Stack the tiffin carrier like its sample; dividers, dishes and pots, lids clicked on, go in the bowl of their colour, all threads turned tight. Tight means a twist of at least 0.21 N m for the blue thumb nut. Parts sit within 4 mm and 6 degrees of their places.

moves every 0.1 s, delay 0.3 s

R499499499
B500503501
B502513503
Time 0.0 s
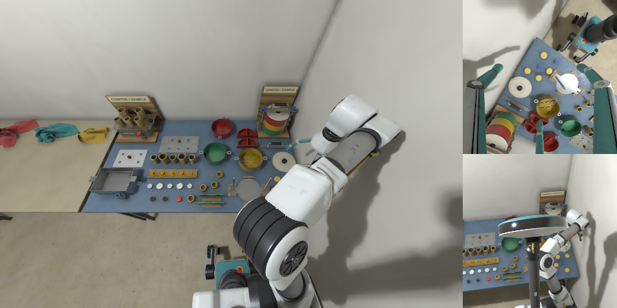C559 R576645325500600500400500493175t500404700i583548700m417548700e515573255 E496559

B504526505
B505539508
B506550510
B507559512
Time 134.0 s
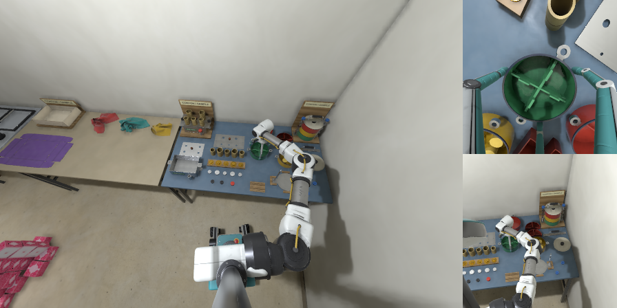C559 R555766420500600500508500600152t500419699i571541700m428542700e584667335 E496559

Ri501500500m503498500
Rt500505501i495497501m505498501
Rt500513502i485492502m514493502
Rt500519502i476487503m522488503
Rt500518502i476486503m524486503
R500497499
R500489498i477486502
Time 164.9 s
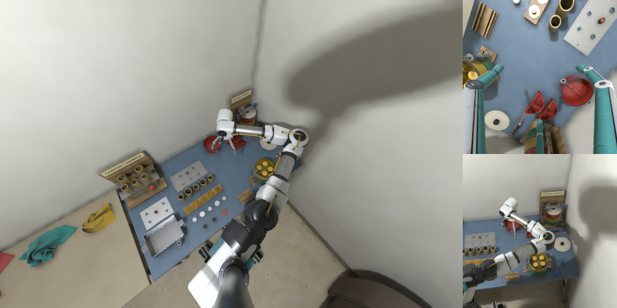C559 R489723398500600502436499577175t500406700i581547700m419547700e571652361 E454559

R466538543500488500500e449504517
R466537543501488501500
R466537542501489501500
R467536540501489501500
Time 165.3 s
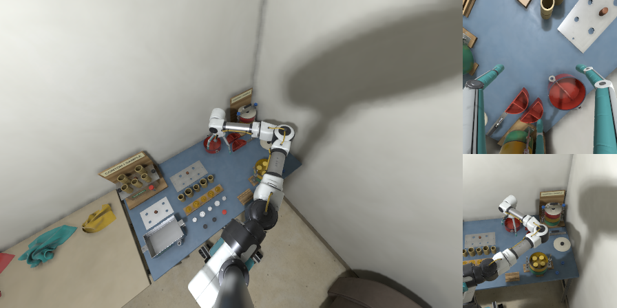C559 R477736412501600500427500568175t500406700i581547700m419547700e554653368 E454559

R468533538501490501500
R474527530501492500500
R482519521501494500500
R491509511
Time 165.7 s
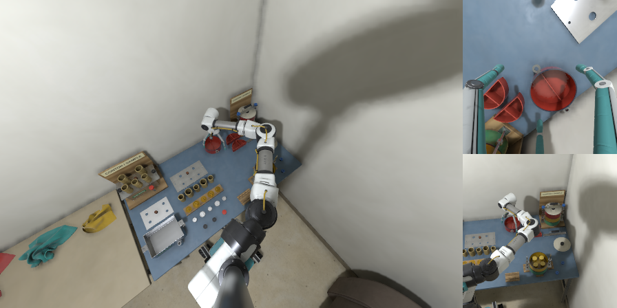C559 R466750427500600500418500558175t500406700i581547700m419547700e535658372 E454559

hold
R499499500
hold
hold
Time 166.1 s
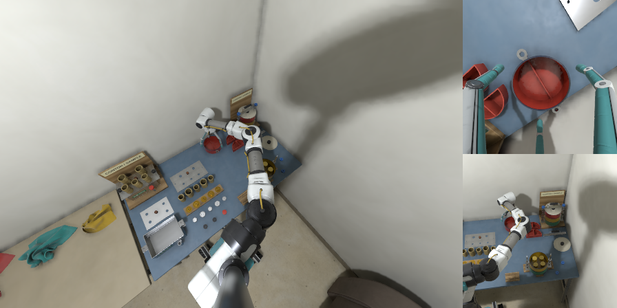C559 R460757434500600500415501552175t500406700i581547700m419547700e525662372 E454559

hold
hold
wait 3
R501498499
hold
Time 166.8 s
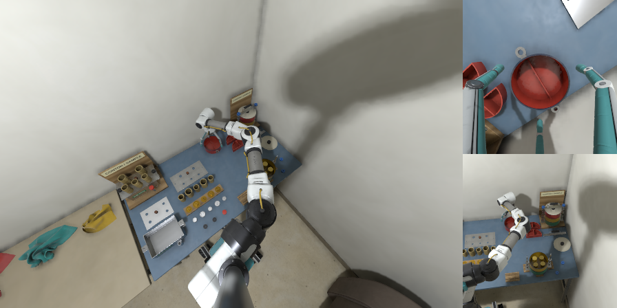C559 R460757435500600500414500552175t500406700i581547700m419547700e525662372 E454559

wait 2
R500504498
R500510497
R500517497e491508500
R500520498
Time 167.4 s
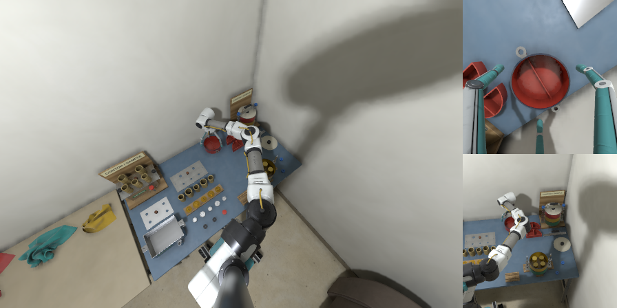C559 R460757435500600500415500552175t500406700i581547700m419547700e525662372 E454559

R500519498
R500515498
R500509498
hold
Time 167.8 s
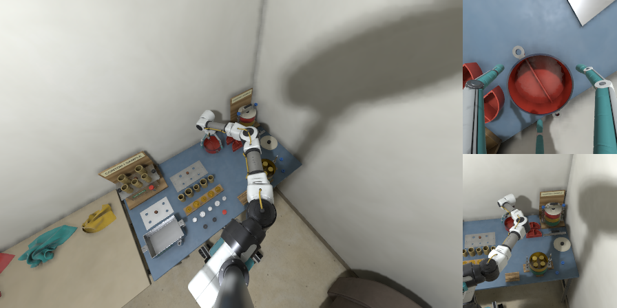C559 R460764435500600500415500552175t500406700i581547700m419547700e523664371 E454559

hold
hold
hold
Rt500504500i496497500m504498500
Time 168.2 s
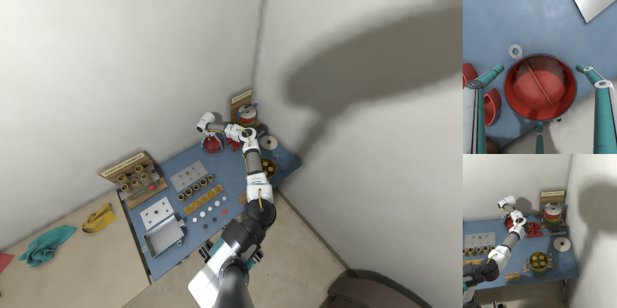C559 R460766435500600500414500552168t500409700i578545700m422545700e522665371 E454559

hold
Rt500504500i496498500m504498500
Rt500504500i496498500m504498500
Rt500504500i496498500m504498500
Rt500504500i496498500m504498500
Rt500504500i496498500m504498500
Rt500504500i496498500m503498500
Rt500504500i497498500m503498500
Rt500504500i501500500m503498500
Rt500499500i501500500m503498500
Rt500502500i495497501m504498501
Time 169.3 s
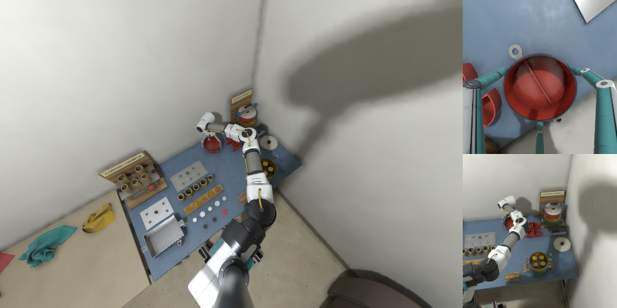C559 R460766435500600500414500552148t500420700i571541700m432540700e522665371 E454559

Rt500510501i485492502m512492502
Rt500518502i477487503m521488503
R501493498t500518502i476486502m524486502
R502485497500501500500i477485502
R508473494500503500500
R517462488500508500500
R527453483500512500500
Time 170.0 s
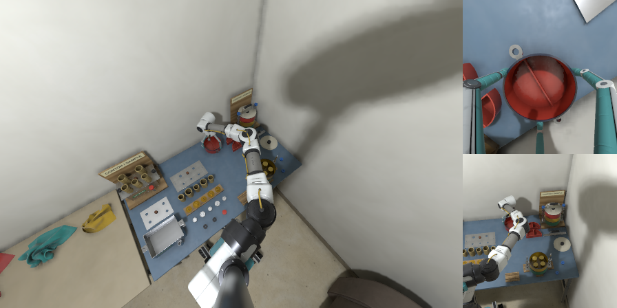C559 R460766434500600500415500552144t500422700i568540700m433539700e523665371 E454559

R534449479500515500500e549475497
R536446478500516500500
R536446477499516500500
R537447476499516500500
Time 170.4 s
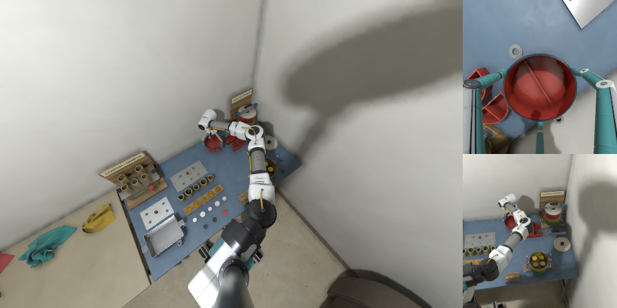C559 R466754431500600500420500560144t500422700i568540700m433539700e537658371 E454559

R540449475499517500500
R544455473499519500500
R548462471499522500500
R552472468499524500500
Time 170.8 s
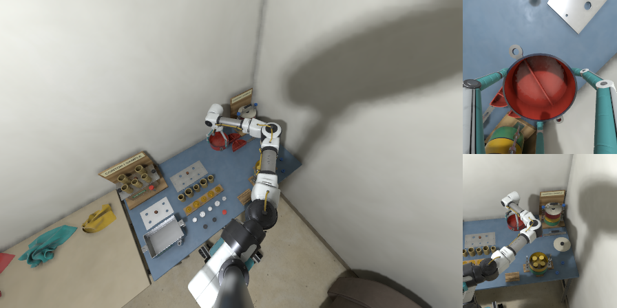C559 R478736424500600500433499574144t500422700i568540700m433539700e555652367 E454559

R555482467499525499500
R557490465499525499500
R557494465500526499500
R557496465500526500500
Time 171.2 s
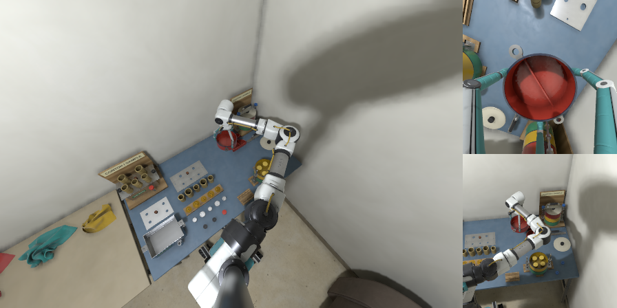C559 R495725414499600500454499589144t500422700i568540700m433539700e574652359 E454559

R558498465500526500500e548515457
R558498465499526500500e544519455
R558498465499526500500
R557498465499526500500
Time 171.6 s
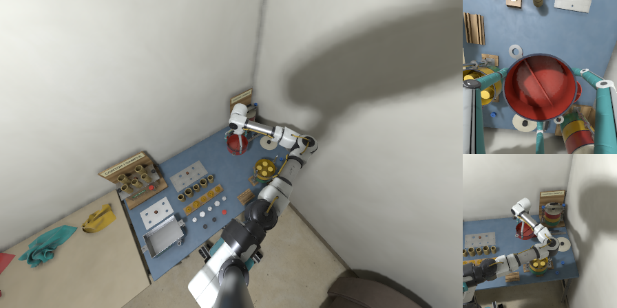C559 R514723403500600501484499599144t500422700i568540700m433539700e591656346 E454559

R558499464499526499500
R555498465499524499500e532515448
R550499465499521499500
R543499465500515500500e524504450
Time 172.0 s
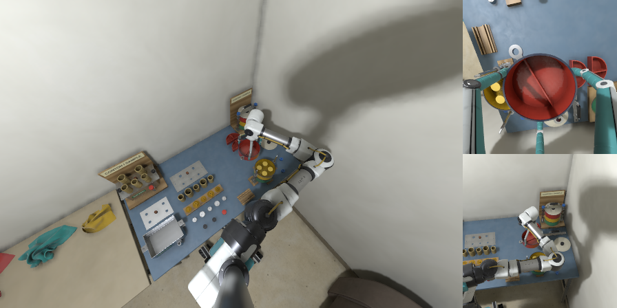C559 R534723392499600500515500599144t500422700i568540700m433539700e606663329 E454559

R536500464500509499500
R529499467500505499500
R521499472
R514499480e509488475
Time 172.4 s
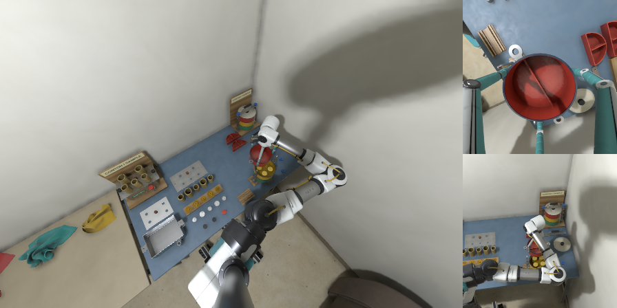C559 R551723380499600500537500593144t500422700i568540700m433539700e615665312 E454559

R507499489e505485487
Re503489494
hold
hold
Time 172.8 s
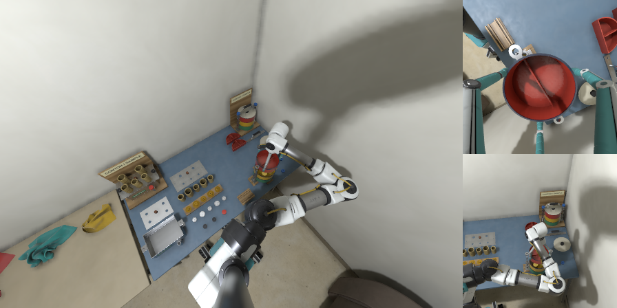C559 R558724372500600500540500592144t500422700i568540700m433539700e618663302 E454559

hold
hold
hold
R497499500
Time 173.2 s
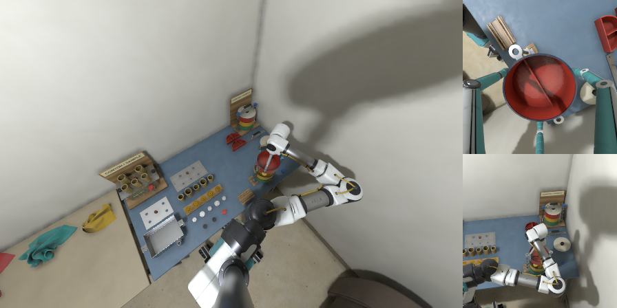C559 R559724371500600500540500592144t500422700i568540700m433539700e618662302 E454559

hold
hold
hold
hold
hold
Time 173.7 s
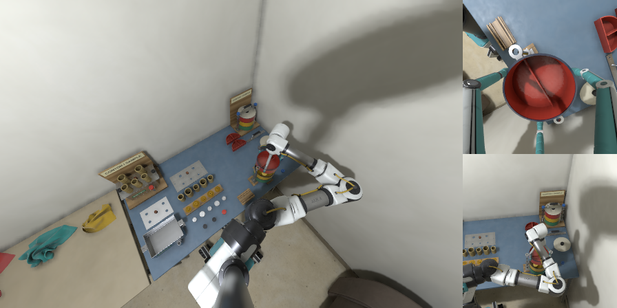C559 R559724372500600500540500592144t500422700i568540700m433539700e618662302 E454559

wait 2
R500502499
R501507499501499500500t499518502m522487502
R501510499
R500510498
R499509498
R499509499
R499509499
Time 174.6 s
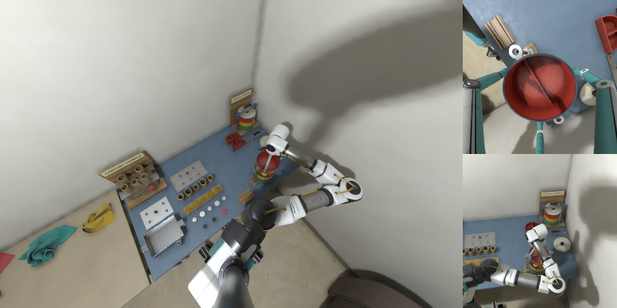C559 R559727372500600501539499592143t500422700i568540700m433539700e618661301 E454559

R499508499
R499506499
R499505499
hold
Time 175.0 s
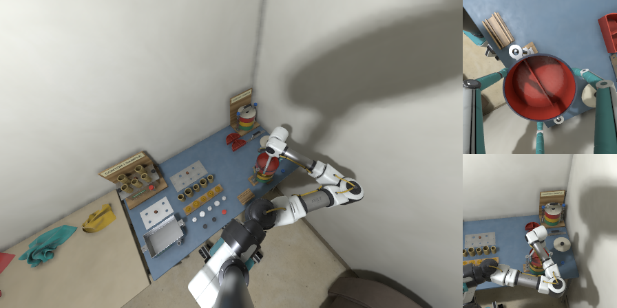C559 R559730372500600501539499592143t500422700i568540700m433539700e618661301 E454559

R500501499
hold
hold
hold
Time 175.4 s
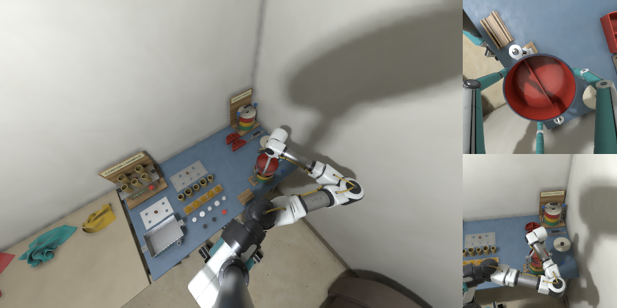C559 R559732372500600501539499592143t500422700i568540700m433539700e619661301 E454559

hold
R499505499e500504501
R499512499e500504501
R499515499e500503501
R500513499e500501501
R499510499
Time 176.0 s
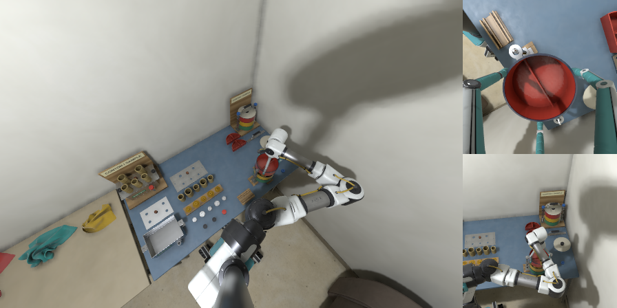C559 R559733372500600501540499592143t500422700i568540700m433539700e619661301 E454559

R500508499
R499505499
hold
R499499499
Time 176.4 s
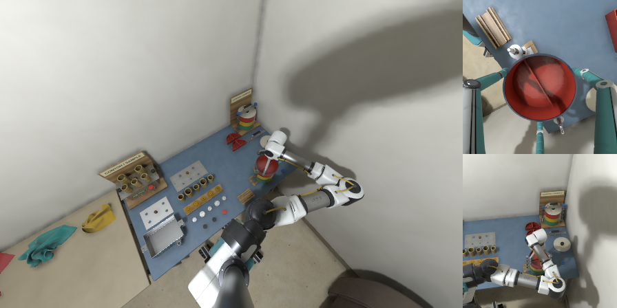C559 R559738371500600500539499592143t500422700i568540700m433539700e619661301 E454559

hold
hold
R499499499t499509502i488493502m511493502
Rt500501500i500501500m500500501
Rt500499500i501500500m499500500
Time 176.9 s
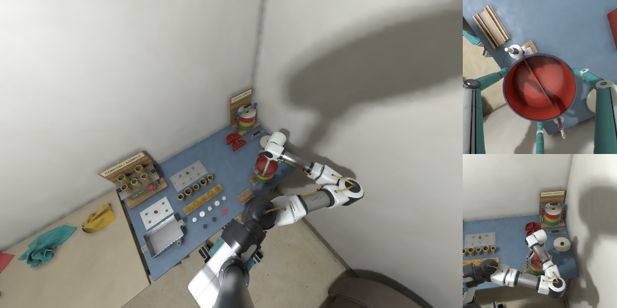C559 R559739372500600501539499592147t500421699i569542700m432540700e619661301 E454559

Rt500498500i502500500m499501500
Rt500498500i502500500m499501500
Rt500498500i502501500m498501500
Rt500493500i506503500m494503500
Rt500493500m494503500
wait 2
R500494499m499500499
R500486499
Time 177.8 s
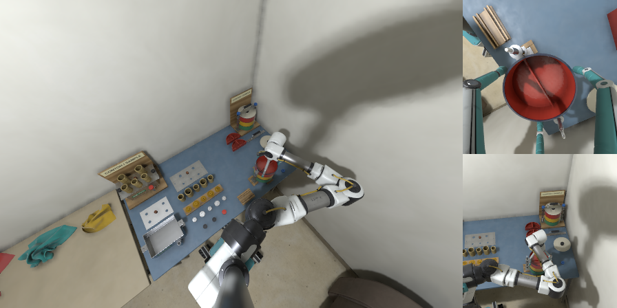C559 R559739371500600501539499592164t500412699i577544700m424544700e619661301 E454559

R500478499
R499475499e499501502
R499478499e499501503
R499486500e499503502
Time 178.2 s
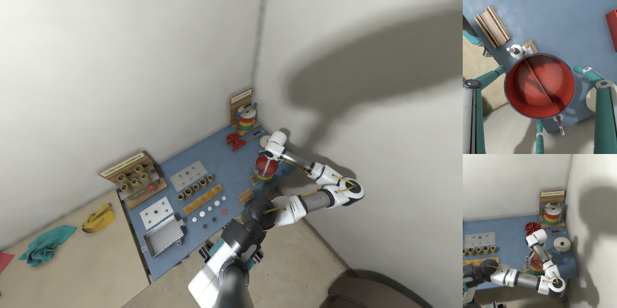C559 R559736371500600501539499592164t500412699i577544700m424544699e619661300 E454559

hold
hold
R499499499
hold
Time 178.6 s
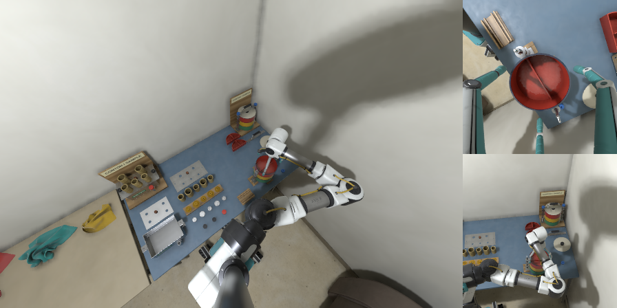C559 R559731372500600501539499592164t500412699i577544700m423544699e619662301 E454559

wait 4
R493494499500501500500t500506500i495497500m506497500
R487489498t500511500i491494500m511494500
R477482497500502500500t500512500i490494500m511493500
R469477497500503500500t500512500i490494500m511493500
R461474500500505500500t500512500i490494500m511493500
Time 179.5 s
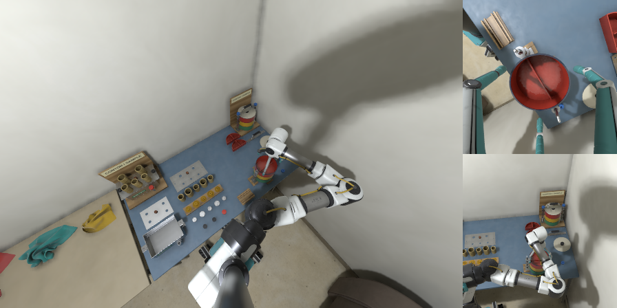C559 R558730372500600501540499592155t500416700i573542700m428542699e618662302 E454559

R456473505500506500500t500512500i490494500m511494500e485497541
R454476513500507500500t500512500i490494500m511494500e481496547
R455479521500508500500t500512500i490494500m511494500e477495550
R458485529499509500500t500512500i490494500m511494500e474494550
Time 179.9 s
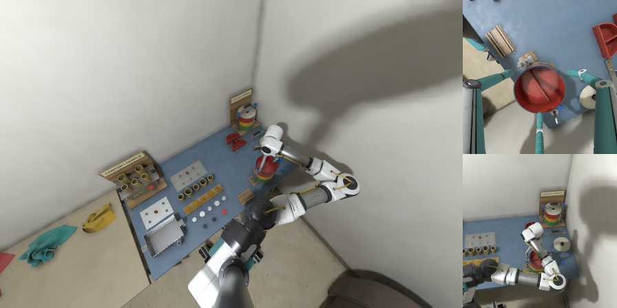C559 R548723371500600501544499590121t500433700i559534700m443533699e615660312 E454559

R461490535500510501500t500512500i490494500m511494500
R464495539500510501500t500512500i490494500m511494500
R467498541500510500500t500512500i489494500m510494500
R467498542500510500500t500512500i489494500m510494500
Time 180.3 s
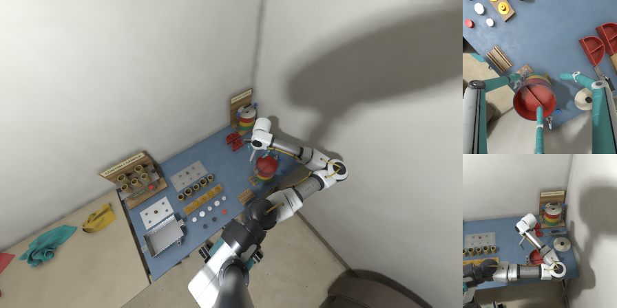C559 R533717379501600500552499585090t500449700i546526700m457525699e606658329 E454559

R468499543501510500500t500512500i489494500m510494500
R468499542501510500500t500512500i489494500m510494500
R469499542501510500500t500512500i489494500m510494500
R470502542501510501500t500505500i490495500m504498500
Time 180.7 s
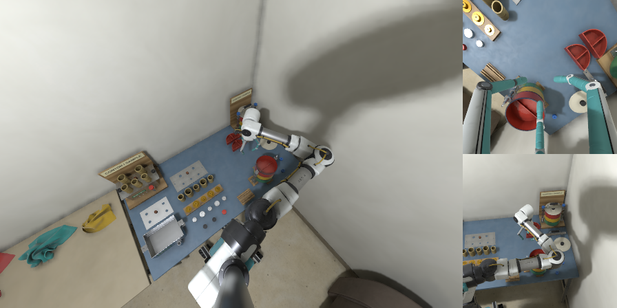C559 R522716393500600499562500578058t500466700i533519700m470517699e595656343 E454559

R472507542501510501500t500504500i495497500m504498500
R478516541501509501500t500503499i498499499
R484525539501508500500t500509498i492495497m509494498
R492534535501506500500t500501500i498499500m501499500e477503515
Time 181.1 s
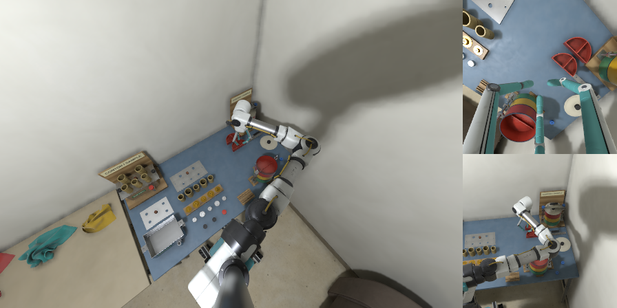C559 R511717408500600499571500570032t500478700i519511700m480512699e582654354 E454559

R499540530501505500500t500497501i501501501e482503511
R505544525501504500500
R509545522501503500500
R510547520501502500500i501500500
